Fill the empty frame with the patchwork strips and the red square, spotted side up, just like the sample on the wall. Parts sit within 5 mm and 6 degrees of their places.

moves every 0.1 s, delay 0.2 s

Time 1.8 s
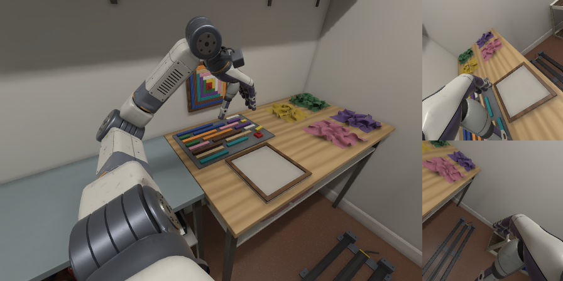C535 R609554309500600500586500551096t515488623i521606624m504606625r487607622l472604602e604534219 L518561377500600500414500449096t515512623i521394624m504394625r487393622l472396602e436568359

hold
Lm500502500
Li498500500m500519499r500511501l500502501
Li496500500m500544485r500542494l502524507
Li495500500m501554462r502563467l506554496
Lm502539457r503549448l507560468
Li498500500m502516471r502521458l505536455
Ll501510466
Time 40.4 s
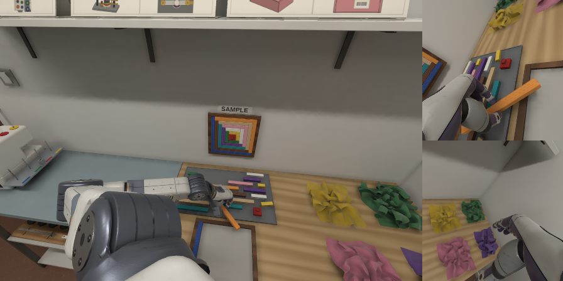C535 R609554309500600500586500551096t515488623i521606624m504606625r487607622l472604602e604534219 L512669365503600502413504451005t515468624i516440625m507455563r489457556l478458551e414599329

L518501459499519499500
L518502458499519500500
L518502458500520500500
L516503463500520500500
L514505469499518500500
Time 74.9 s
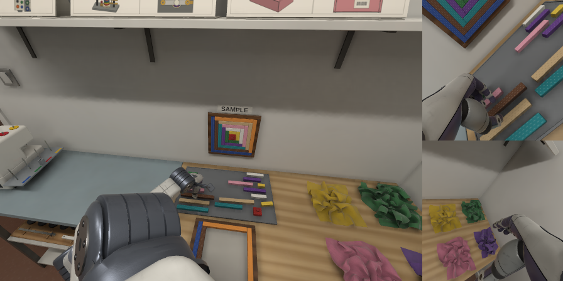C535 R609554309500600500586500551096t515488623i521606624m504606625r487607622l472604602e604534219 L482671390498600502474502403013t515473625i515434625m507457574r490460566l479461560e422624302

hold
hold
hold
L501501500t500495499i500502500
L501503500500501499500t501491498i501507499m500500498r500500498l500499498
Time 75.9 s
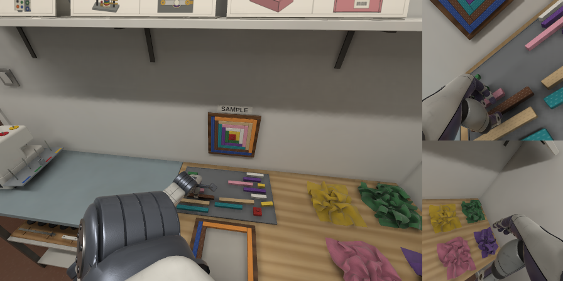C535 R609554309500600500586500551096t515488623i521606624m504606625r487607622l472604602e604534219 L482677393501600504485504401009t515470624i515436625m506457574r490460566l478460560e428628300

L500504500
L500502500
hold
hold
hold
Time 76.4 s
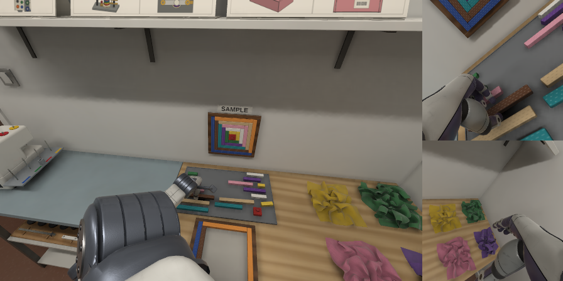C535 R609554309500600500586500551096t515488623i521606624m504606625r487607622l472604602e604534219 L482679393501600504485505401011t515472624i515435625m506457574r490460566l478460560e428628299

Lt500496500i500504500
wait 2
Lt500499500
Lt500495499i501506498m500500498r500500498l501500499
Lt501490497i502511496m500500497r500500497l501500497
L500496500t501489496i502511496m500500497r500500497
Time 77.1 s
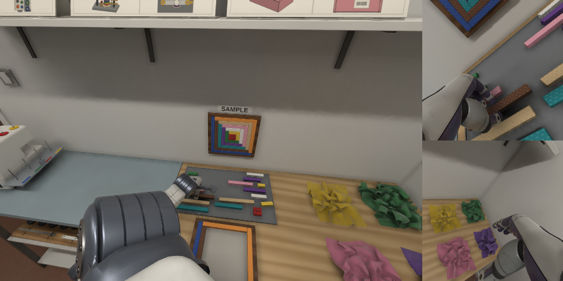C535 R609554309500600500586500551096t515488623i521606624m504606625r487607622l472604602e604534219 L482679393501600504485505401007t515469624i515438625m506457574r490460566l478460560e428628299

L500489500t501488497m500500497r500500497l500500497
L502483496m500500497r500500497
L504480489t501489497m500500497r500500497l500500498
L507483478m500500497r500500497l501499498
L510489468
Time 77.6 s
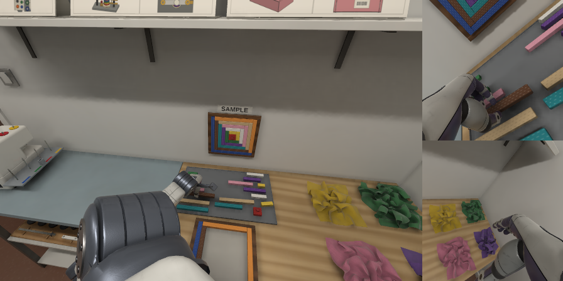C535 R609554309500600500586500551096t515488623i521606624m504606625r487607622l472604602e604534219 L482674392501600504485505401005t515468624i516440625m506456570r490460561l479460555e428628299

L514494458500500499500m500500497r500499497l500499498
L516496452e500503466
L518498448m500500497l500500498e499501465
L518498447r499499499l500499498e493495471
L518499447499500499500e488491478
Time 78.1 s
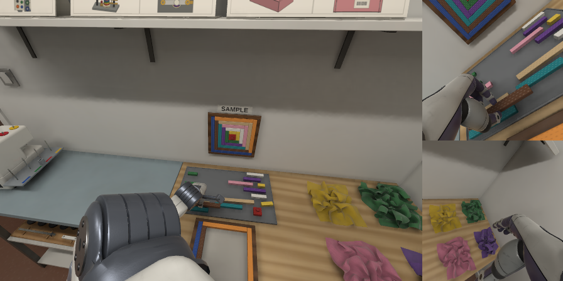C535 R609554309500600500586500551096t515488623i521606624m504606625r487607622l472604602e604534219 L489669372502600505485505401005t515468624i516440625m506456565r491459557l479459552e427629287

L518500447m500499499r499499499e482487488
L518502447e485488490
L518501447e488490491
L518501447499500499500e492493491
L517502448e495495492
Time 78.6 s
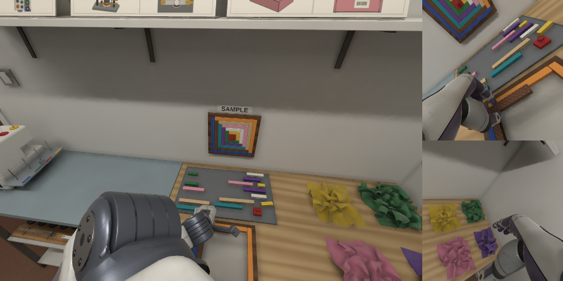C535 R609554309500600500586500551096t515488623i521606624m504606625r487607622l472604602e604534219 L498669344503600505485505401005t515468624i516440625m506455563r490458556l478458551e421625276

L517503449e497497495
L515504455e500500495
L512506464499500499500e501501501
L509508474e501502502
L505507484e501501501
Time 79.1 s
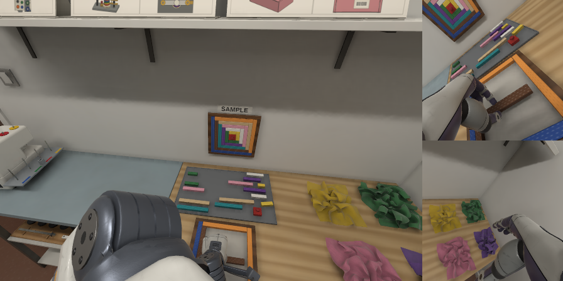C535 R609554309500600500586500551096t515488623i521606624m504606625r487607622l472604602e604534219 L506670319504600504486505401005t515468624i516440625m506455563r490458556l478458551e419623272

L502504493
hold
hold
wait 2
L500501501
L499503501
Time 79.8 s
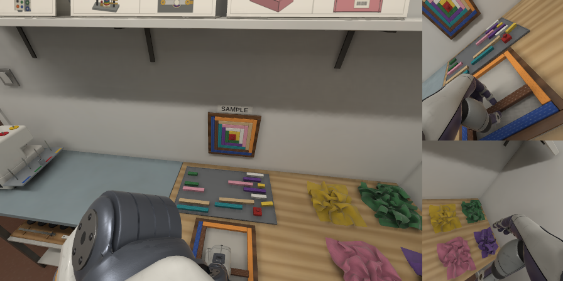C535 R609554309500600500586500551096t515488623i521606624m504606625r487607622l472604602e604534219 L508672313504600504486504401005t515468624i516440625m506455563r490458556l478458551e419623272

L499505501
L499506500
L499504500
L499503500
L500503500501500501500
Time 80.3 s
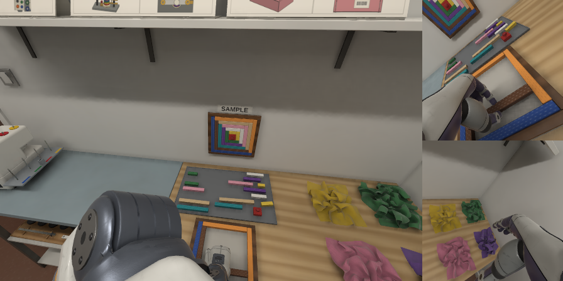C535 R609554309500600500586500551096t515488623i521606624m504606625r487607622l472604602e604534219 L507674313504600504486504401005t515468624i516440625m506455563r490458556l478458551e419623272

L500505500
L500506500500500502500
L500506500500500502500t502489496i501510497r500499500
L501505500500500502500
L500504500
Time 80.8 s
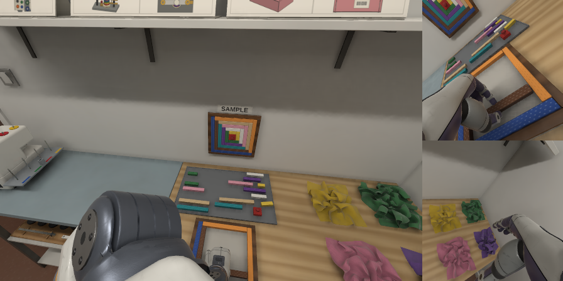C535 R609554309500600500586500551096t515488623i521606624m504606625r487607622l472604602e604534219 L507677314502600504486504401005t516467624i516440625m506455563r490458556l478458551e420623272

L500502500
hold
hold
Lt501494499i501506499
Lt500499500i500501500
Lt500502500i500498500
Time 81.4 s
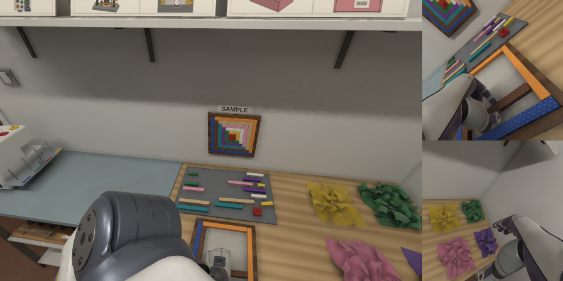C535 R609554309500600500586500551096t515488623i521606624m504606625r487607622l472604602e604534219 L507678314501600504486504401005t516467623i516439625m506455563r490457556l478458551e421624272

Lt500503500i500497500
hold
Lt500501500
Lt500501500i500498500m500500502r500501502l500502504
Lt499502500m500501507r500502506l500501503
L500500501497500501500m500501505r500501504l501502506
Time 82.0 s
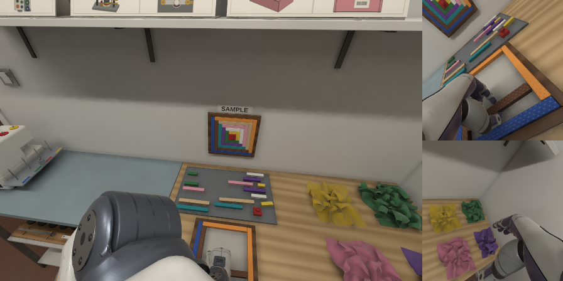C535 R609554309500600500586500551096t515488623i521606624m504606625r487607622l472604602e604534219 L507678314501600504486504401010t516470624i516436625m506455563r490457556l478458551e421624272

L500499502490500502500t499502501i499499500l500500503
L500498503484500502500m500500502r500500502l500500503
L500497503482501503500l500500502
L501497503482501503500m500500502r500500502e509508520
L501498503481501503500m500500502r500500502
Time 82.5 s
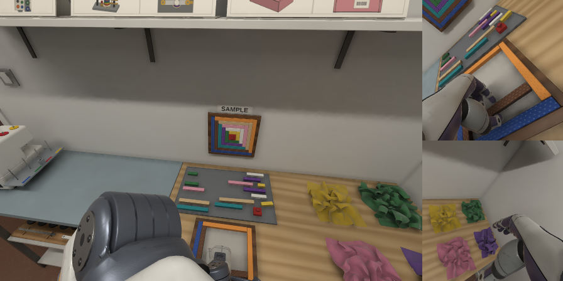C535 R609554309500600500586500551096t515488623i521606624m504606625r487607622l472604602e604534219 L507678314499600492486492401013t515473624i515433625m506457569r490459561l478460557e422626275

L500498499484500502500m500500502r500500502l501500501
L499499491m500500502r500500502
L498499485m500500502
L498499484m500500502r500501501l500501501
L498500489m500499502r500501501
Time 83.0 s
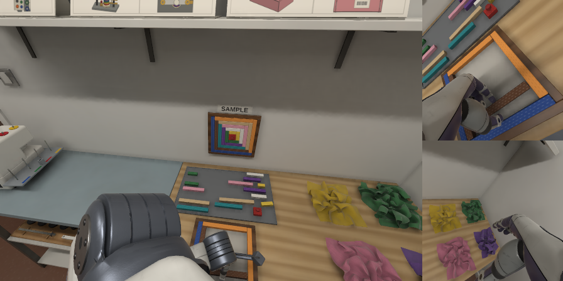C536 R609554309500600500586500551096t515488623i521606624m504606625r487607622l472604602e604534219 L507676312495594466485465407013t515473625i515433625m507457572r490459565l479460559e426629281

L499501495
hold
L500500500
Li500501500
L500500501
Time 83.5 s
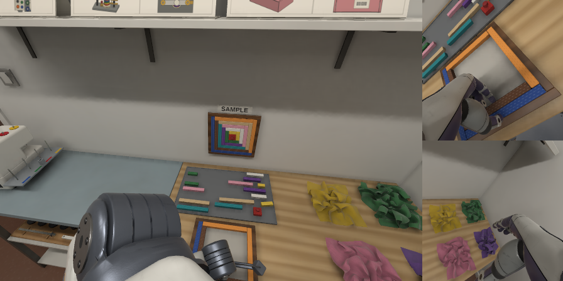C535 R609554309500600500586500551096t515488623i521606624m504606625r487607622l472604602e604534219 L506676308495594466486466407014t515473625i515433625m507456574r490460566l478461560e425628278

L501501505
L501499508
L501495506
L500490503
L500485500
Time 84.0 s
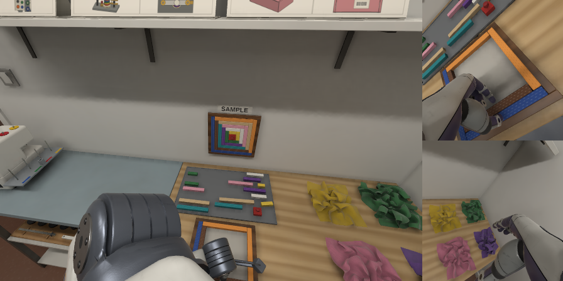C535 R609554309500600500586500551096t515488623i521606624m504606625r487607622l472604602e604534219 L506676309495594466486466407013t515473625i515433625m507456574r490460566l478461560e425628279

L501483502
L503488509502500500500
L506494520504500500500
L509497530505500500500e510506519
L511498538506499499500e512507524
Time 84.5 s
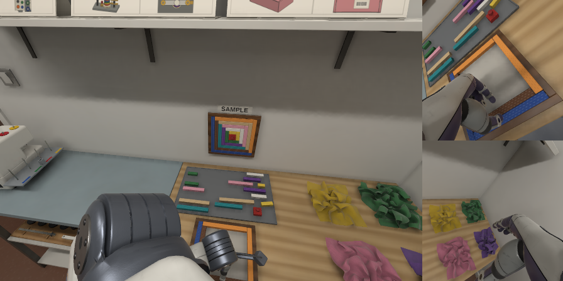C535 R609554309500600500586500551096t515488623i521606624m504606625r487607622l472604602e604534219 L507670312495594467486467407013t515473625i515433625m507456574r490460566l478461560e427629281

L513498544507499499500e514507527
L514499548507499499500
L514499549507499499500
L514500549507499499500
L514499549507499499500
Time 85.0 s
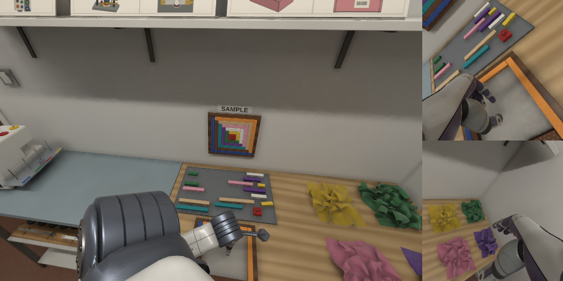C535 R609554309500600500586500551096t515488623i521606624m504606625r487607622l472604602e604534219 L513669332496597477486477404013t515473625i515433625m507456574r490460566l478461560e434633293

L515500550507499499500
L514500549507500499500
L514501549507500499500
L514502550507499499500e517497526
L514503546507499499500e516497523
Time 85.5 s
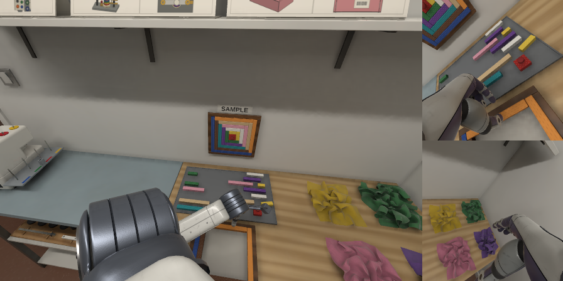C535 R609554309500600500586500551096t515488623i521606624m504606625r487607622l472604602e604534219 L521669357498599488487488402013t515473625i515433625m507456574r490460566l478461560e443634306

L513505542508499499500e515497519
L510508535507499499500
L507512524506499499500
L504513514504500499500
L502508505
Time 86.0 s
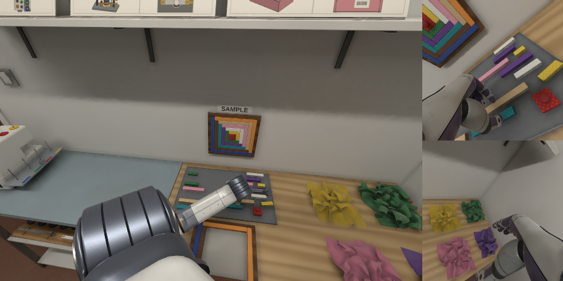C535 R609554309500600500586500551096t515488623i521606624m504606625r487607622l472604602e604534219 L528671381499600500489500401013t515473625i515433625m507456574r490460566l478461560e452633317

hold
hold
hold
L498502500501499500500
L497504500
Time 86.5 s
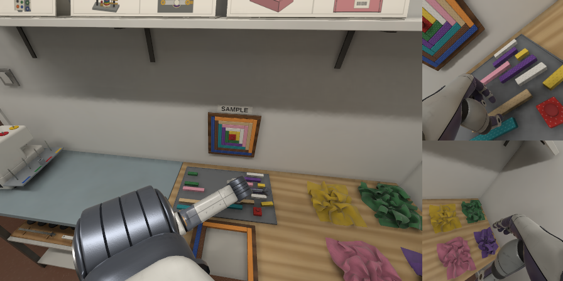C535 R609554309500600500586500551096t515488623i521606624m504606625r487607622l472604602e604534219 L529674385500600504489504401013t515473625i515433625m507456574r490460566l478461560e453633317

L496505500
L497505500
L498505501
L500507501
L501507501
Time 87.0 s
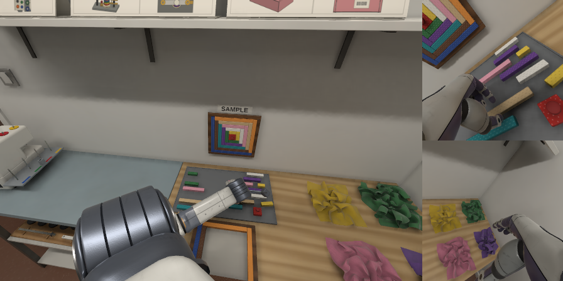C535 R609554309500600500586500551096t515488623i521606624m504606625r487607622l472604602e604534219 L528676385500600505489505401013t515473625i515433625m507456574r490460566l478461560e453633316

L500506501
L500504501
hold
hold
Lt500498500i500501500
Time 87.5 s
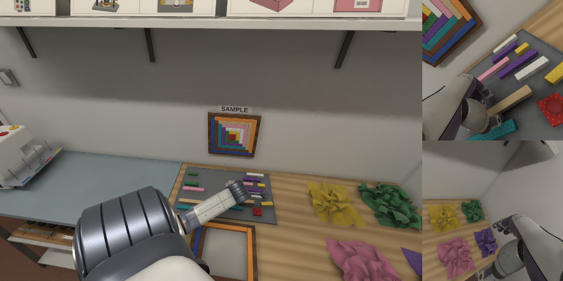C535 R609554309500600500586500551096t515488623i521606624m504606625r487607622l472604602e604534219 L528679385500600504490504401013t515473625i515433625m507456574r490460566l478461560e453633316

Lt500494500i501505500
hold
Lt500498500i500501500
Lt500494498i500505498m500500499r500500499l501500499
L500495500t501490497i501510497m500500497r500500497l501500497
L500488500t501487496i502513496
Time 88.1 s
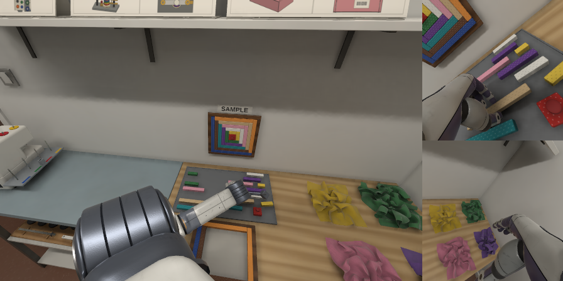C535 R609554309500600500586500551096t515488623i521606624m504606625r487607622l472604602e604534219 L528679386500600505489505401007t515468625i516437626m507456574r490460566l478461560e453633316

L500482498500503500500m500500497r500500497l501500497
L499481494500507500500m500500497r500500497l501500497
L499484488500513500500m500500497
L498489483501517500500m500500497r500500497l500500498
L498493478500519500500m500500497l500500498
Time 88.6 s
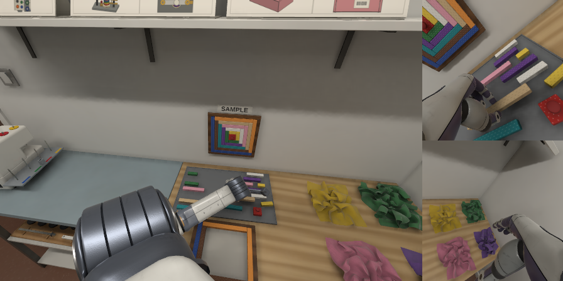C535 R609554309500600500586500551096t515488623i521606624m504606625r487607622l472604602e604534219 L528673384500600505485505401004t515467624i516439625m507456570r490460562l479461556e451632317

L497496475500520500500m500500497r500499497l500499498e469486503
L498498474500520500500
L498499473500520500500m500500497l500499499
L498500473500520500500
L497500473500520500500m500499498r500499499l500499499
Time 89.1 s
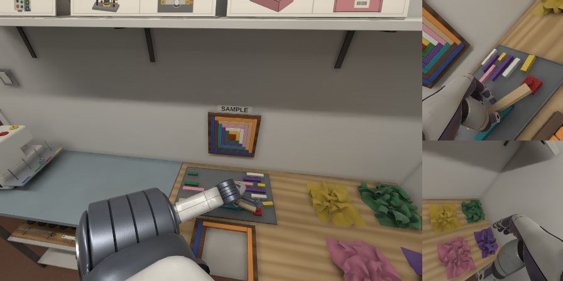C535 R609554309500600500586500551096t515488623i521606624m504606625r487607622l472604602e604534219 L527669373502600506454506412004t515467624i516439625m507456566r490460558l479460553e437626318

L497500473500520500500
L498500473500520500500
L498500473500520500500r499499499l500499499
L498500473500520500500
L498500473499520500500
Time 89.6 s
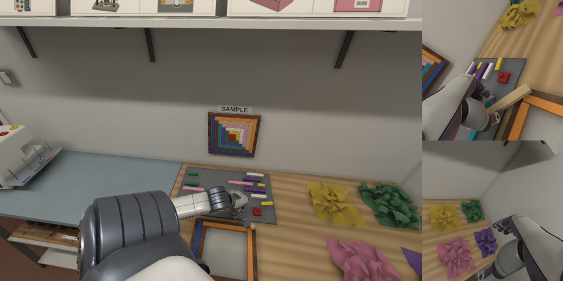C535 R609554309500600500586500551096t515488623i521606624m504606625r487607622l472604602e604534219 L525669359503600505425506434005t515467624i516439625m507455563r490459557l478459552e425617321

L498501473499520500500
L498501474500520500500
L497501474500520501500
L497501473500520501500
L498501473500520500500
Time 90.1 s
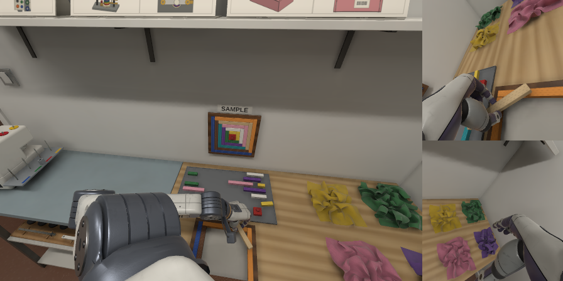C535 R609554309500600500586500551096t515488623i521606624m504606625r487607622l472604602e604534219 L524669345505600504407506464005t515467624i516439625m507455563r490458556l478458551e418606328

L498502475500520500500
L498503478500520500500
L499505482500518500500
L499508488500515500500
L499507493499510500500
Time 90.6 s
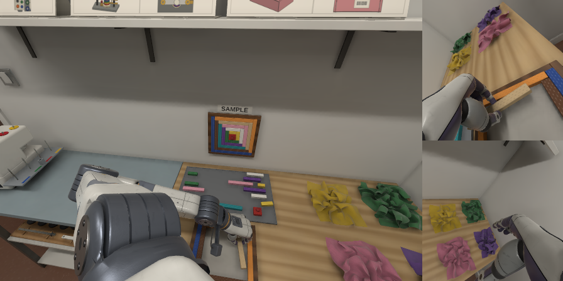C535 R609554309500600500586500551096t515488623i521606624m504606625r487607622l472604602e604534219 L523670332505600504400505500005t515467624i516439625m507455563r490458556l478458551e419595339

hold
hold
hold
L500501500
L500503499501500501500
L500504499
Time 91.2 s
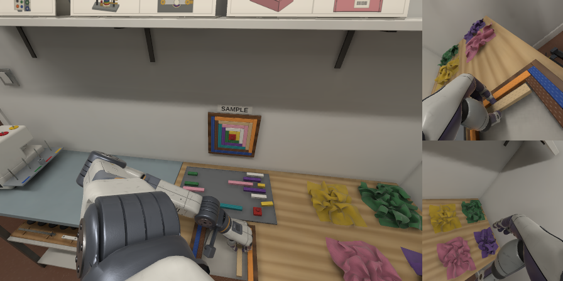C535 R609554309500600500586500551096t515488623i521606624m504606625r487607622l472604602e604534219 L523672328505600502401505515005t515467624i516439625m507455563r490458556l478458551e423591344

L500505499
L500505500
L500503499
L500502499
L500504499499500500500
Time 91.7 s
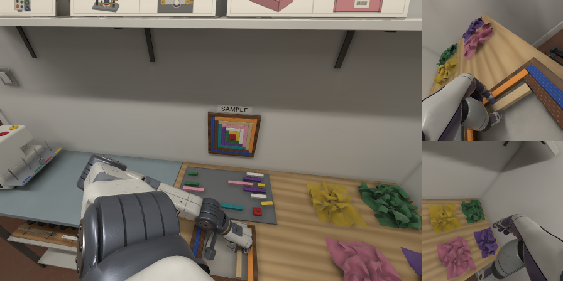C535 R609554309500600500586500551096t515488623i521606624m504606625r487607622l472604602e604534219 L522675328505600503401504515005t515467624i516439625m507455563r490458556l478458551e423593343

L500505500
L500506500498500500500
L500506501498500500500
L500506501498500500500
hold
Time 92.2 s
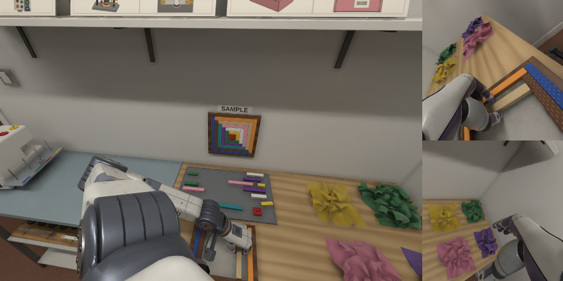C535 R609554309500600500586500551096t515488623i521606624m504606625r487607622l472604602e604534219 L523677328505600502401504515005t515467624i516439625m507455563r490458556l478458551e423594343

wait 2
Lt501494498i501506498
Lt501500500i500501500
Lt500502500i500498500
Lt500504500i500496500
Lt500503500
Lt500503500m500500501r500500501l500500501
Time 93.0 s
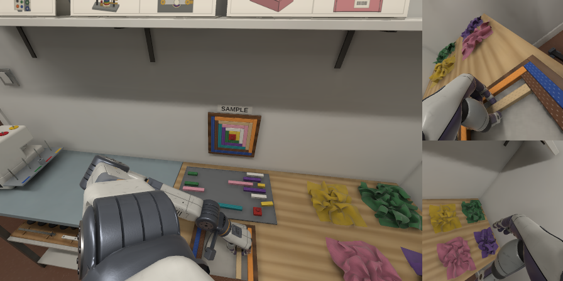C535 R609554309500600500586500551096t515488623i521606624m504606625r487607622l472604602e604534219 L523678328505600500401505515007t515468624i515438625m507455563r490458556l478458551e424594343

Lt500502500m500501505r500500503l500502504
Lm499500506r500501504l500501503
L499500500499500497500t500501500i499499500r500502507l501502505
L498499500498500491500m500499504r500501505l500500503
L497498500498501486500m500500502r500500504l500500503
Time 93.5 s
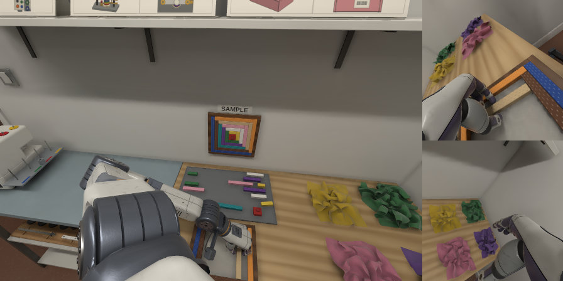C535 R609554309500600500586500551096t515488623i521606624m504606625r487607622l472604602e604534219 L523678328505600500401505515012t515472624i516434625m507456567r490458559l478460554e424594343

L497497500498501483500m500500502r500500502l501500502
L498497501497500483500m500500502r500500502l501500501
L498498501497500483500l501500501
L502499500498500487500m500500502
L509499498l500501501
